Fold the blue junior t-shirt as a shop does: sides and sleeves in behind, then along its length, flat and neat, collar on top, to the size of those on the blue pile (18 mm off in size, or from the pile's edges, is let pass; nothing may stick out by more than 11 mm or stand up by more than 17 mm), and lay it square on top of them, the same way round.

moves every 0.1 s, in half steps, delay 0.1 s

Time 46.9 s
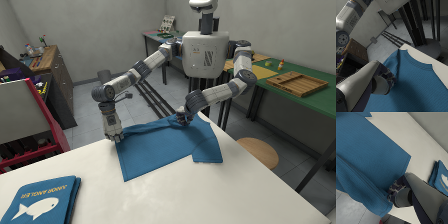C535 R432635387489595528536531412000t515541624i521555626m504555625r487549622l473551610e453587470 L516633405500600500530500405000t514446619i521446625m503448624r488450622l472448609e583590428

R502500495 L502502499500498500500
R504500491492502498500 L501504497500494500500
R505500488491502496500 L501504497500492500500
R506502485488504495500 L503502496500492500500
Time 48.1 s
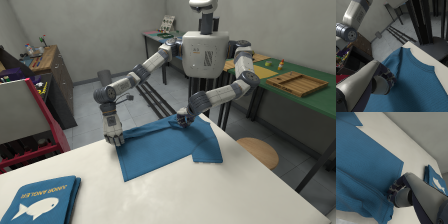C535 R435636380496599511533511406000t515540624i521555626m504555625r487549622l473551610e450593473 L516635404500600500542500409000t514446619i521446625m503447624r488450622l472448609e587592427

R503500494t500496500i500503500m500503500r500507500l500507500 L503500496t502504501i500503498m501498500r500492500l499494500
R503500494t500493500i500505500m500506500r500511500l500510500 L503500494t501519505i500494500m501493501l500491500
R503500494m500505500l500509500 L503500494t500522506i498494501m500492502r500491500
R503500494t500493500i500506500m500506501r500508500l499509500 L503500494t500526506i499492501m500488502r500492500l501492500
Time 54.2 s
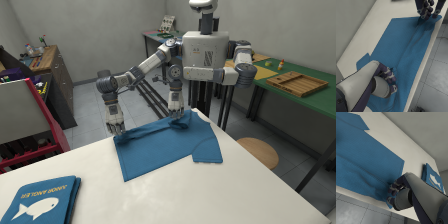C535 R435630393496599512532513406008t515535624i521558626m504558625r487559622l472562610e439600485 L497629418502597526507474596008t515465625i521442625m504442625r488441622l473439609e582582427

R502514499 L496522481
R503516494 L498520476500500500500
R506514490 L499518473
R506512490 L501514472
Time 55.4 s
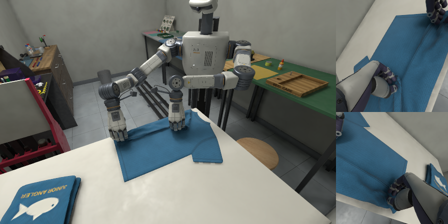C535 R437636389495599513533514406008t515535624i521558626m504558625r487559622l472562610e443601482 L497636404502597526505474596008t515465625i521442625m504442625r488441622l473439609e581585428

hold
hold
hold
R502502499 L501502497
R503504496t500494500i500506500m500506500r500506500l500506500 L502502495
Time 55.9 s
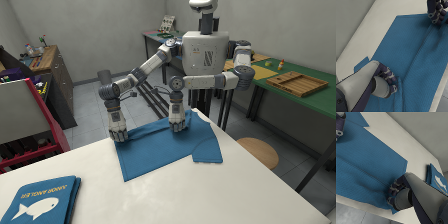C535 R437636388495599513533514406008t515535624i521558626m504558625r487559622l472562610e443601482 L497636403502597526505474597008t515465625i521442625m504442625r488441622l473439609e581585428

R503496496500502500500t500488500i500511500m500512500r500510500l500509500 L502496495
R501486497497506499500r500510500l501509500 L502486499
R500474500497508499500i500507500l501506500 L501476502e503484498
R499470498495510498500r500503500 L503470505e505480497
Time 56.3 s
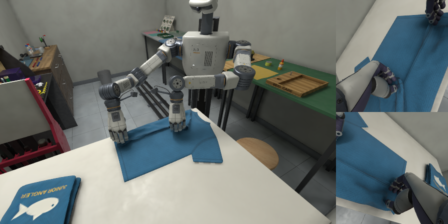C535 R437635388496599512531513406029t515525624i521568626m504569625r487569622l472570610e443601482 L498635402502597526505474596008t515465625i521442625m504442625r488441622l473439609e581584428

R501464493495512498500 L507466508e511478496
R501464490493512499500 L510466510
R503462485495514498500 L515466515
R503464477495514498500 L521470521
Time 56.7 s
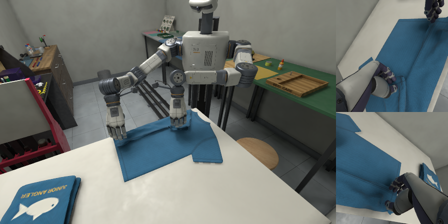C535 R438629386497600509524509403032t515523624i521570625m504570625r487570622l473572610e442600482 L499629403501597526505474597008t515465625i521442625m504442625r488441622l473439609e582581427

R504466470493514499500 L524476526
R507472467493514499500 L528484526
R507478464493514499500 L527492528
R506484462495514498500 L527498528
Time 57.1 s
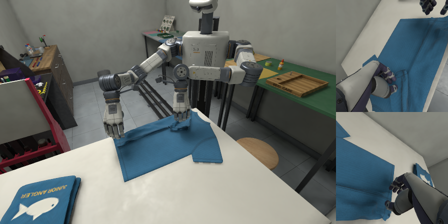C535 R439622380499600504513504401032t515523624i521570625m504570625r487571622l473572610e445596478 L504624409501597525505475597008t515465625i521442625m504442625r488441622l473439609e588579425

R506490465495512498500 L525506528
R505492468495512498500 L523510521
R505496472496510500500 L519514517
R503498477496508500500 L514514513
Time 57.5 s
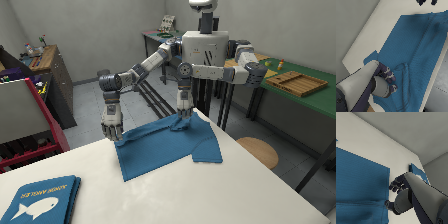C535 R440621374500600502507502400032t515523624i521570625m504570625r487571622l473572610e448594475 L508625413501597525505474597008t515465625i521442625m504442625r488441622l473439609e592580425

R502498487
R502500495
hold
hold
L494506494
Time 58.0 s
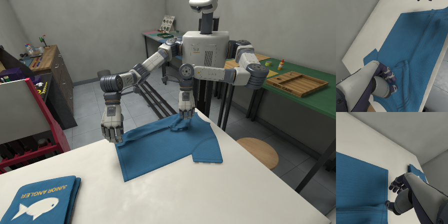C535 R440620372500600500504500400032t515523624i521570625m504570625r487571622l473572610e450593474 L510627414502597526505474597008t515465625i521442625m504442625r488441622l473439609e593582424

L490514490
L489522488
L493526488
L500524488e504504500
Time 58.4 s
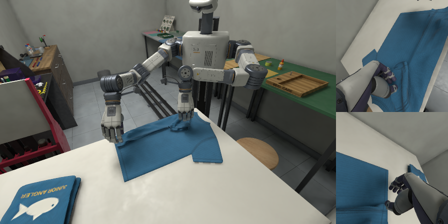C535 R440620372500600500504500400032t515523624i521570625m504570625r487571622l473572610e450593474 L508629413502597526505474596008t515465625i521442625m504442625r488441622l473439609e592583425

L509522488
L516518487
L517518486
L518514483
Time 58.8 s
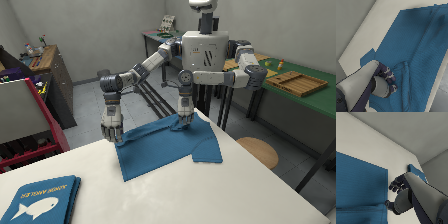C535 R440620372500600500504500400032t515523624i521570625m504570625r487571622l473572610e449593474 L509633410502597526505474597008t515465625i521442625m504442625r488441622l473439609e593584425

L522510481
L523508480
L522506481
L521504479
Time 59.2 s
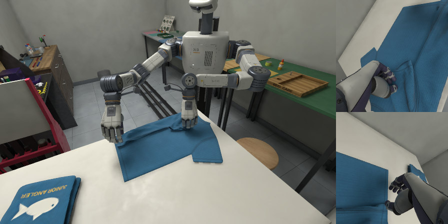C535 R440620372500600500504500400032t515523624i521570625m504570625r487571622l473572610e449593474 L513635407502597526505474596008t515465625i521442625m504442625r488441622l473439609e597585424

L519502480
L517502481
L518502483
L515504485
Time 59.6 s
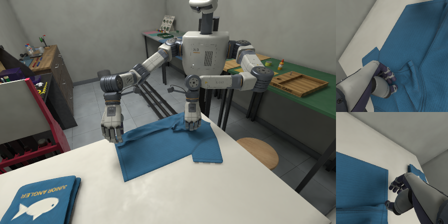C535 R440620372500600500504500400032t515523624i521570625m504570625r487571622l473572610e449593474 L516636403502597526505474596008t515465625i521442625m504442625r488441622l473439609e600585424

L510502490t500506500i500493501m500493501r500494500l500494500
L506494494498500501500t500516500i500483501m500484501r500487500l500487500
L503484496496500500500i500481500m500484500
L504474495494502501500t500511500i500483499r500489500l500489500
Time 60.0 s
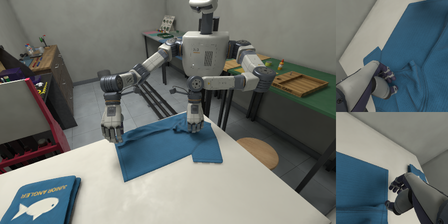C535 R440620372500600500504500400032t515523624i521570625m504570625r487571622l473572610e449593474 L519636401501597526505474597019t515470625i521436626m504436626r488436622l472433610e602585424

L505470493494504501500
L508466486491504500500i500499500
L511466483491504500500i500504501
L514466476489504501500e517474497
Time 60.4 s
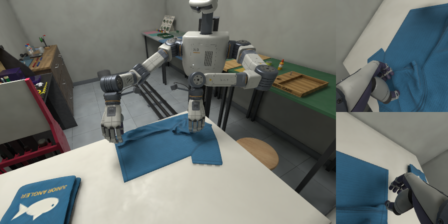C535 R440620372500600500504500400032t515523624i521570625m504570625r487571622l473572610e450593474 L520631400501598521507479597043t515481625i521420625m504425625r488425622l472423610e604583424

L518468471489504501500
L521472468489504501500
L522476465489504501500
L522480462489504501500
